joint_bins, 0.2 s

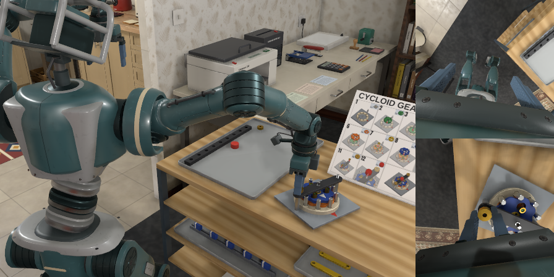R joints 41 130 -79 104 -64 57 -109, 139 -626 91, 0 0 -100, 98 -21 0, 26. L joints 137 19 -96 93 -45 97 -106, 351 28 372, 0 0 -100, 0 -100 0, 110. Torso joints 357. Base. Camera -868 -559 780, 86 17 -47, 19 -98 -1

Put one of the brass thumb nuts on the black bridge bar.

110 130 132 128 141 119 212 0 128 128 128 128 128 128 128 255 128 128 128 128
